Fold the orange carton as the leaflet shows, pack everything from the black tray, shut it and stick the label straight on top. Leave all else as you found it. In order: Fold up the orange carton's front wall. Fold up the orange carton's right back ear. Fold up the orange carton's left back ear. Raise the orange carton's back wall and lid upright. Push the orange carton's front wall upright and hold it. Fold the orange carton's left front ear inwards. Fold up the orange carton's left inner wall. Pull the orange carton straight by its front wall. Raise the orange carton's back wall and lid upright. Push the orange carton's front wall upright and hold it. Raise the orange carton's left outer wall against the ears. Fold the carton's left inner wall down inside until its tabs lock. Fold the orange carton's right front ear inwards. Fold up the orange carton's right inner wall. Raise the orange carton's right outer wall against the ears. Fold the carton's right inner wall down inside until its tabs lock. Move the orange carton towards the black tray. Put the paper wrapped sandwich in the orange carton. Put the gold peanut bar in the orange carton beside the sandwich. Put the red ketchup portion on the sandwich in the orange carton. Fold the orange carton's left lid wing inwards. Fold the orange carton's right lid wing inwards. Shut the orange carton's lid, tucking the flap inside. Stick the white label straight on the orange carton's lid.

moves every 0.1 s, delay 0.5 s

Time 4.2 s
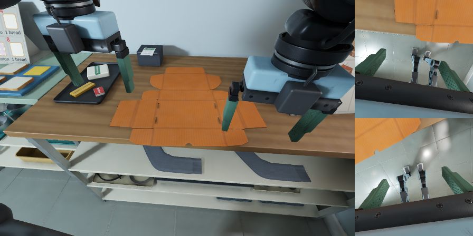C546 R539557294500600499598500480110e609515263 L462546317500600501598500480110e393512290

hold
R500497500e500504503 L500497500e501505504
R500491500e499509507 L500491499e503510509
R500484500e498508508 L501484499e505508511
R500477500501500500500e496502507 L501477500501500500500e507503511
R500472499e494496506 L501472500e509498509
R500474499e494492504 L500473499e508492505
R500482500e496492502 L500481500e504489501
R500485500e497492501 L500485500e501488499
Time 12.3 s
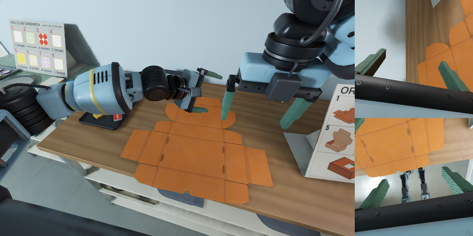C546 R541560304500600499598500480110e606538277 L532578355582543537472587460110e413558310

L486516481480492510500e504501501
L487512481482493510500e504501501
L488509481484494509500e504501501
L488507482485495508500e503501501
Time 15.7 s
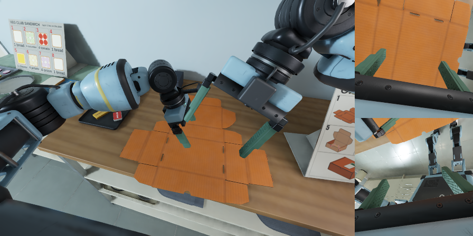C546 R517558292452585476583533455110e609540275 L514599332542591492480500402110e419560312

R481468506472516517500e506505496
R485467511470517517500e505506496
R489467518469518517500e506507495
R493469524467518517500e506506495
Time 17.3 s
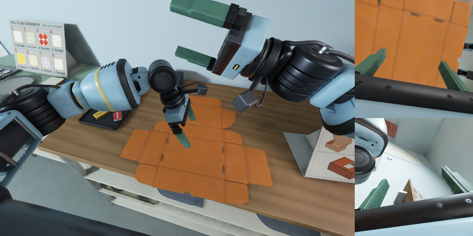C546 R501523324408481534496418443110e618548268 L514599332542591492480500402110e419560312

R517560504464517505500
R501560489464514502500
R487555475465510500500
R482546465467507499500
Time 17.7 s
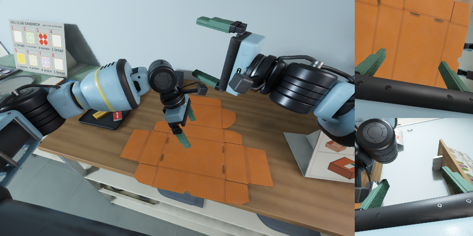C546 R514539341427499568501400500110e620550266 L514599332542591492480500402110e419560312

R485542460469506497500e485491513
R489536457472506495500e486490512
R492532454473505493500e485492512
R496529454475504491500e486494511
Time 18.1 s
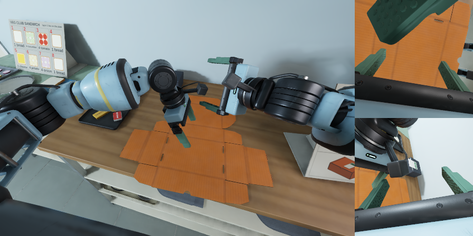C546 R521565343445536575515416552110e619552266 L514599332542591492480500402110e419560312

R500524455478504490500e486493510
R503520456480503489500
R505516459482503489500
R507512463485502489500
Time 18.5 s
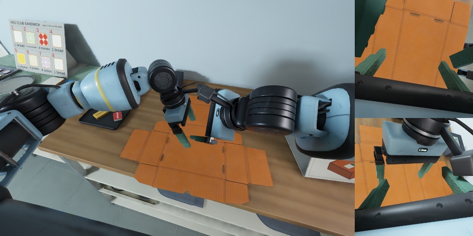C546 R515584326455570555520447583110e613549272 L514599332542591492480500402110e419560312

R509509466487501489500
R509506469488501490500
R508504473490501491500
R508503478492501492500
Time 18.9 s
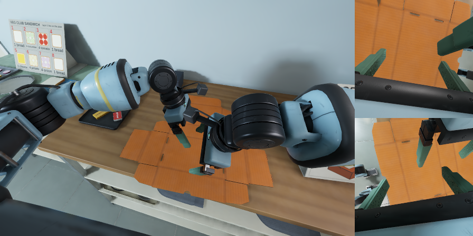C546 R515595305470591529519476595110e608547276 L514599332542591492480500402110e419560312

R507502482494501493500
R506501486495500494500
R505500490496500496500
R503500494498500497500
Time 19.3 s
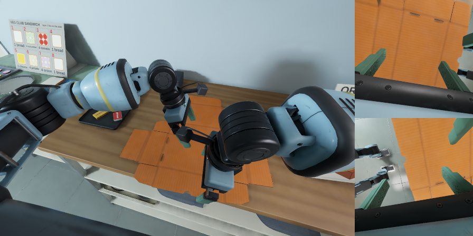C546 R519599290486599510520493598110e603545279 L514599332542591492480500402110e419560312

hold
hold
R500502500499500500460 L500502500500500500460
R498510501499500500460 L502509500
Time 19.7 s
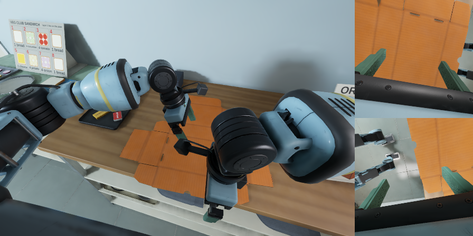C546 R522600281497600500520500598110e601544280 L514599332542591492480500402110e419560312

R496518502500500500460 L505518501
R495521502500500501460 L506522501
R495522502500499501460 L506522501
R495522502500499500460 L506522501
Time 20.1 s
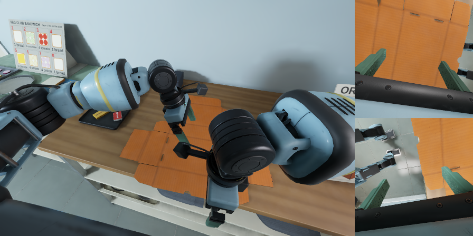C546 R523600280500600499520501598110e600543281 L514599332542591492480500402110e419560312

R496522501500500500460 L505521501
R497522501500500500468 L505521501
R498522501e496509501 L506520500
R498519501 L506517500500499500500
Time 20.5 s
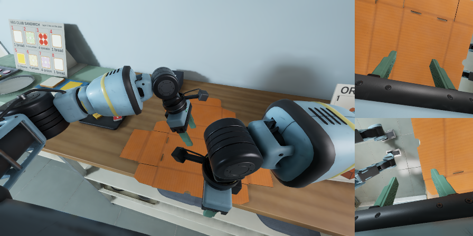C546 R521607280500600498520502598062e599548281 L515606332542591492480500402070e420564311

R499516500 L505512499
R500511500 L503511499
R500507500 L501510500
R500506500 L501514499
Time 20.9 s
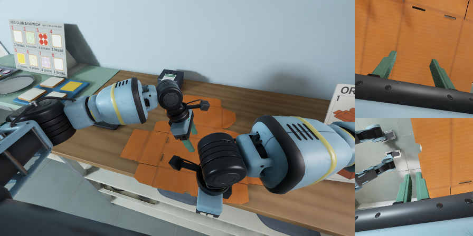C546 R519617281500600497519503598004e597554282 L518615333542591492480500402070e423569311

R500506501 L501517499
L501518499
hold
hold
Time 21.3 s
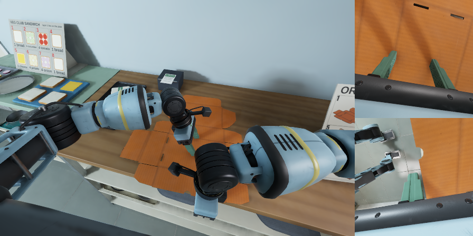C546 R519624281500600498519502598000e596557282 L520621333542591492481500402070e425571310

hold
hold
R502499503
R502500504
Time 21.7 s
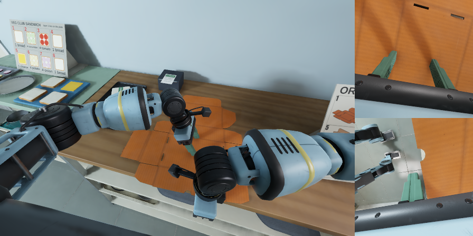C546 R519626281500600498519502598000e596559283 L520621333543590493481501402070e425572311

R502500503
hold
R501500502
hold
R502502505 L501519498
R503503508
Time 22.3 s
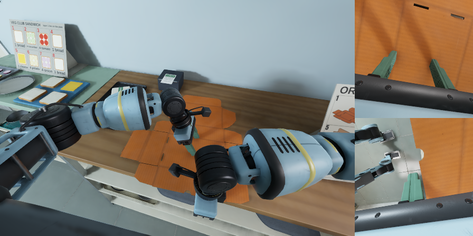C546 R519626282500600498519502598000e596559282 L520621333543590493481501402070e425572311

R503502509 L500519496e502504499
R503501508 L500519495
hold
R502500507
R502498507
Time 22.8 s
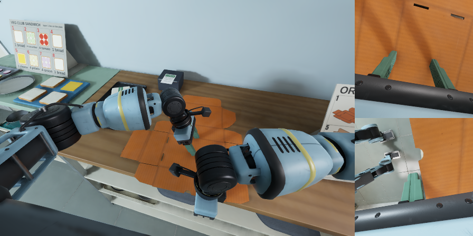C546 R519626282500600498519502598000e596559282 L520621333543590493481501402070e425572311

R502496507
R502493507
R502492508
R503490508
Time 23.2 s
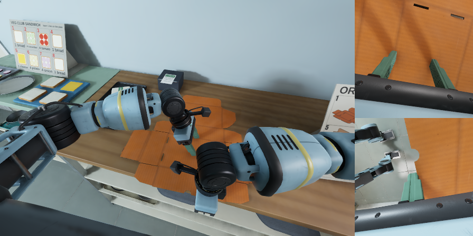C546 R520627283499600497519503598000e597559282 L520621333543590493481501402070e425571311

R503488509502500500500
R503484511502500501500
R504481515502500502500
R505482522502500503500
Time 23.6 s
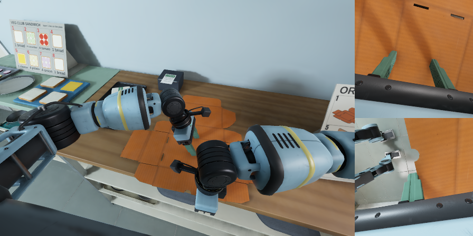C546 R520625284499600496519504598000e597558282 L520621333543590493481501402070e425571311

R506485528502500504500 L501519497
R508491533503501505500 L501519498
R508498536503501506500 L501519499
R508506536503500505500e509502495
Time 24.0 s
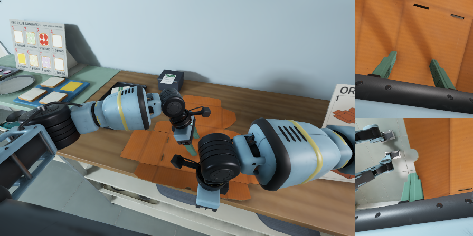C546 R520620285499600497519504598000e598555282 L520621333543590493481501402070e425571311

R507508530502500505500e506503496
R506509526502500505500
R507509523502500505500
R513491519501501503500
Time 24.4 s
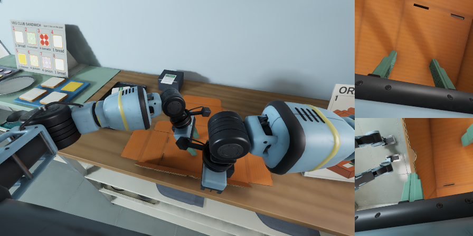C546 R522612293493600498519504598000e602552281 L520621334543590493481501402070e425571312

R521468516500504500500
R499506500500500500500 L501501502500500500500
hold
hold
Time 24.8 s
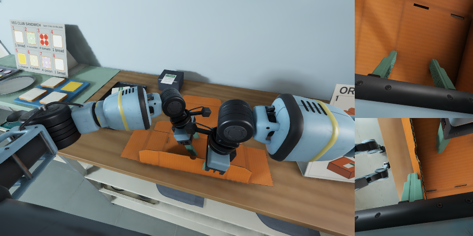C546 R524614305485599501519502598000e605554279 L520621334543590493481501402070e425571311

hold
hold
hold
hold
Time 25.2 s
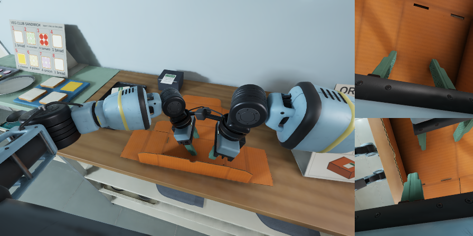C546 R527611309482598501520503598000e607553277 L520621333542590493481501402070e425571311

R511482505499501500500
R523465511499505500500e513478493
R531470519498519498500
R536487524497533497500
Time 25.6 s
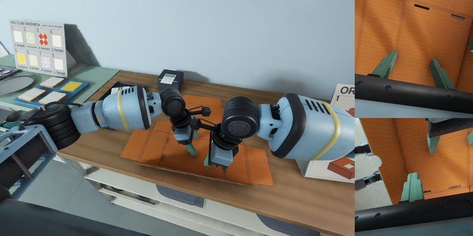C546 R525614307482598501519503598000e606555277 L520621333543590493481501402070e425571310

R539498528496539496500 L500502500
R539503528496540496500
R539504528497540496500e504496497
R539504528497540496500e501495499
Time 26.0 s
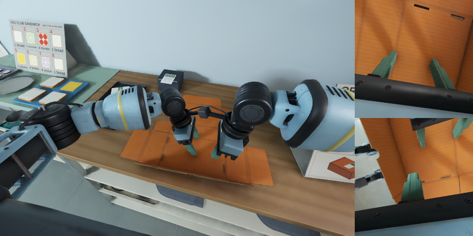C546 R532605311483598501526503596000e609550275 L520621333543590493481501402070e425571310

R538505528497540496500e499498501 L500502499
R538509527496540496500e496501503 L499501498499500501500
R533520522496539496500e493507505 L499501497499500502500
R525528517497535496500e492511505 L499502498
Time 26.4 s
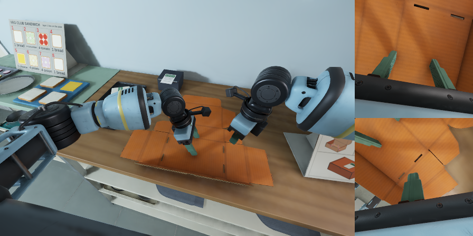C546 R549604323490599503576505565000e613548272 L520621333543590493481501402070e425571310

R514533510499521498500e494515504 L499504498
R506532504500507499500 L500506498
R502526501 L500509498
R500520501 L500511498
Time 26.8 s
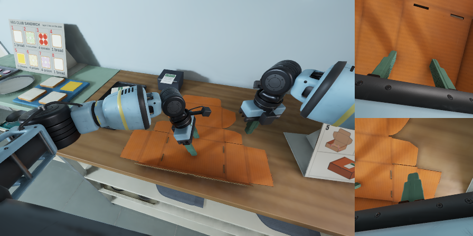C546 R566607335498600501600502508000e613547272 L520621333542590492481500402070e425571310

R500516501 L500514498
R500513501 L501516498
hold
R500506501500500500500
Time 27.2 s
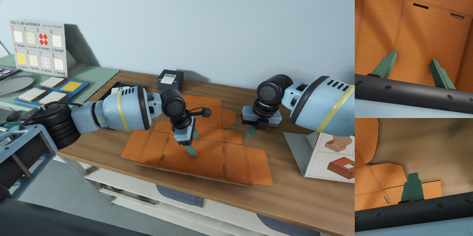C546 R571620339501600499598498481000e610553274 L520621333542591493481501402070e425571311

hold
hold
R495505501
R490504502
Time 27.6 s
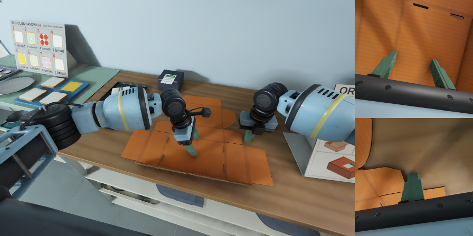C546 R572626340502600500598498482000e610556275 L520622333542590493481501402070e425572311

R487504502 L501516498
R488503502
R492500502
R495496502
R495490502
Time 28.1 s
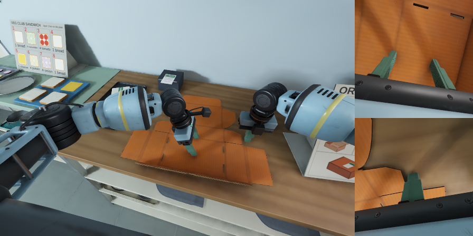C546 R571626340502600499598498481000e609556275 L520621333542590493481501402070e425571311

R493486502
R490484503e497489504
R485483504
R478484505
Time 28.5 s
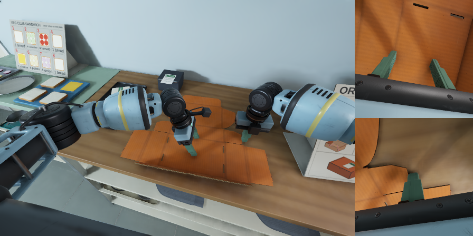C546 R568625340503600499598497481000e608556276 L520621333542590493481501402070e425571311

R472487506
R467494507
R465503507
R470508507
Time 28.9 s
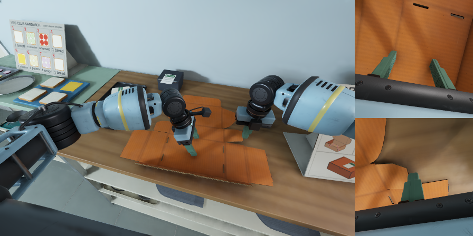C546 R567619340503600499598497481000e607553277 L520621333542591493481501402070e425571311

R477504506
R480508505500500502500
R482512505 L500512499499500501460
R486513504 L498492500499500501460
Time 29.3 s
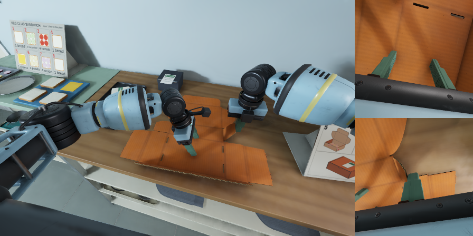C546 R557613342503600499598497482000e602550280 L520621333542591493482501402070e425571311

R489514503e491503503 L495468503498496502460
R493513502 L490450510497482505460
R495512501501500501500 L481453513495467509461e494466506
R497513500 L468470520494460511500
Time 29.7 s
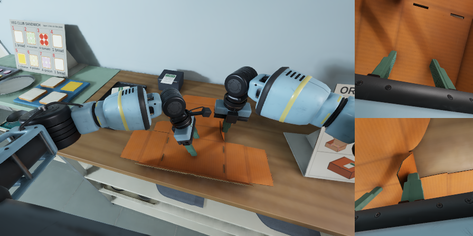C546 R546616344501600499598499482000e594552284 L520621333542590493482501402070e425571311

R499513500 L458487526494459512500
R500509500 L453499528494459512500
L451503529494459511500
L451506529494459511500
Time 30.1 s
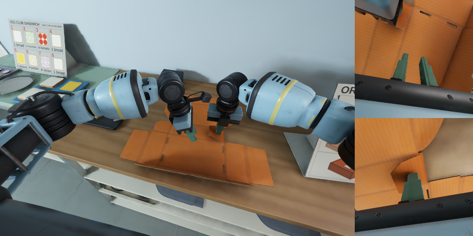C546 R542622344500600500598500482000e590555285 L515604336536593498508495400010e422561312

R500508500 L453508528495460512500e494493499
L459517523495462512500e499496500
L465527519495465510500
L479534511497479506500
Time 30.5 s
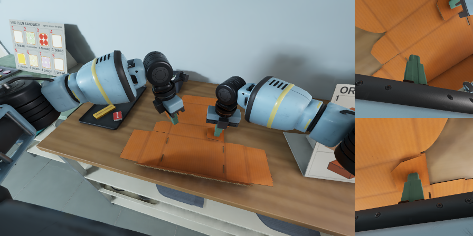C546 R541623345499600500598501482000e590556285 L498601346521598505560492420000e417556312

L492533505
L498529502
L500522501
L500516501
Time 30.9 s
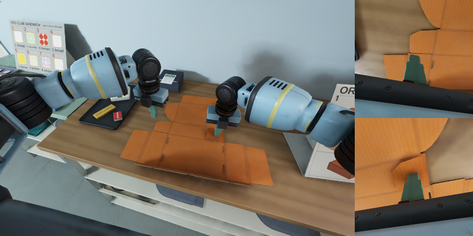C546 R541624345499600500598501482000e589556285 L478607357501600502595499469000e414554312

L500513500
L501508501
L501504501
hold
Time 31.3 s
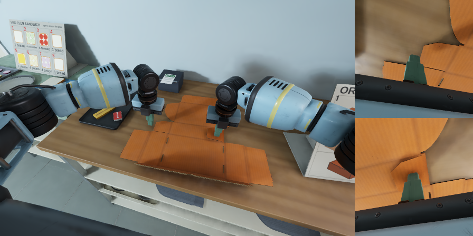C546 R541623345499600500598501482000e589556285 L474620359498600500598502481000e415560311

hold
L505504500
L508504499500499500500
L511504498
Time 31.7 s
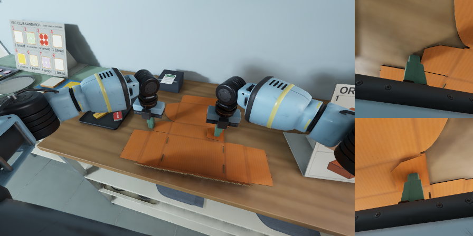C546 R542624345499600500598501482000e589556285 L474623359498600501598502481000e415562311

L511504498
L508500499499501499500
L508496499
L509491499
L510486499
L513484498e505490503
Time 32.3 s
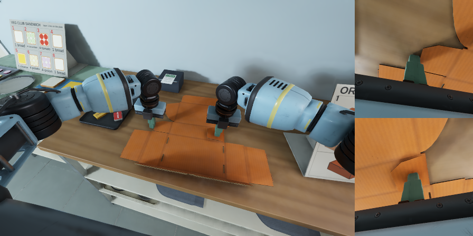C546 R542624345500600500598500482000e590556285 L475623358497600501598503483000e417563311

R498508500499500500500 L518483497
L524484496
L529488495
R497509500 L534495494
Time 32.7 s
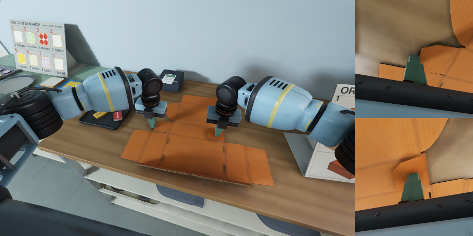C546 R542623345500600500598500482000e590556285 L476621358496600501598504483000e417562311

L536503493
L532510494
L524505498
L520507497
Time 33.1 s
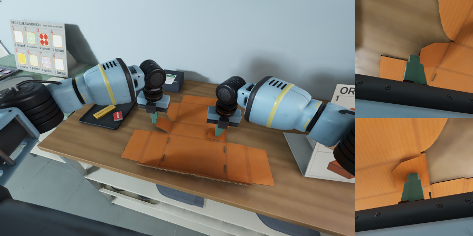C546 R543624345501600500598499481000e590556285 L480614358496600501598504483000e420558313

L518510498500500498500
L515513498
L511515499
L507514499e506503500
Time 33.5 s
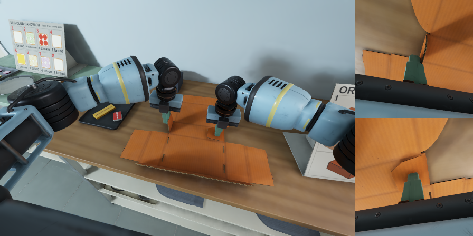C546 R542623345500600500598500481000e589556285 L492612355497600500598503482000e428558314

L504513500
L502513501
L501513501
L500509501
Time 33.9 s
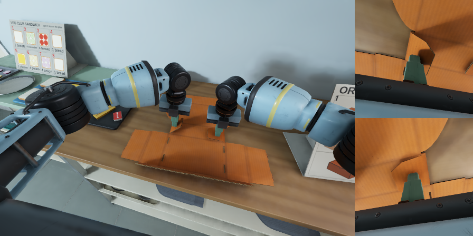C546 R542624345500600500598500481000e589556285 L500616354499600500598501482000e435560314

L499506501
L497491502
R497505500 L495472502500500500540
R497488497 L494458503500500500540
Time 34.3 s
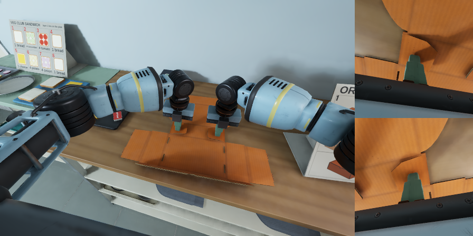C546 R542623345500600500598500481000e589556285 L503621353499600500598501482000e437562314

R498468495500499500540 L493459504500500500539
R499458493501494501540 L488464510e493480501
R497464490502488501540 L483475515e493483501
R494475488502480502540 L487498512499500500500
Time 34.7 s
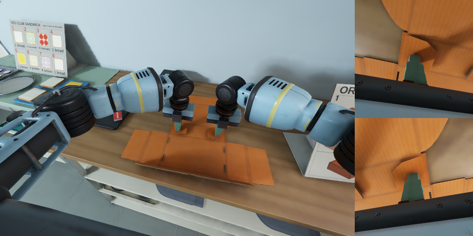C546 R542623345500600500598500481000e589556285 L502620353499600500598501482000e437562314

R492486486503473502540e512492495 L495519504499500500486
R490492485503471502527e510494495 L499527501
R489495483503471502500e510498495 L500526500
R488499482503471503500e510502495 L500523499
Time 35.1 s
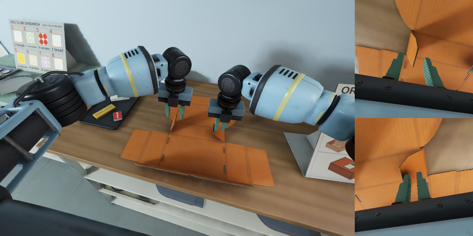C546 R541612342500600500599500485021e592550284 L499603355500600500598500482044e433553315

R487501482503471503500e509503495 L500518499
R487501482504471503500 L501509500
R487502482503470502500
R488502482503470502500 L500501500
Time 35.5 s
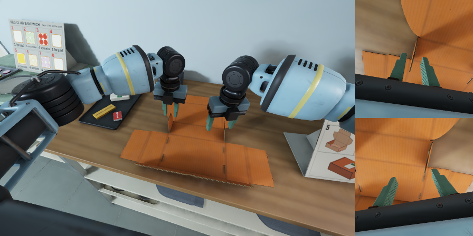C546 R538604336496600504597503523077e597546282 L495607358500600500598500482030e432554314

R487504483503471503500
R487508485503471503500
R486512487504472502500e500506500
R485520491503478502500
